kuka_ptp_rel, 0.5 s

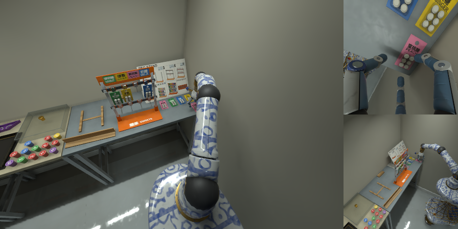R joints 33 61 5 54 -5 62 64, 609 -323 59, 5 -3 -100, -3 -100 3, 68, tips 0 -42 146, 36 21 147, -36 21 146. Torso joints 536. Base. Head -22 48. Camera 13 121 739, 62 -25 -74, -38 -93 0

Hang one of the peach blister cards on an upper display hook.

PTP_REL {A1 0.36, A2 4.05, A3 -0.71, A4 -7.56, A5 -0.74, A6 5.48, A7 -1.88}
GRIP(67.8)
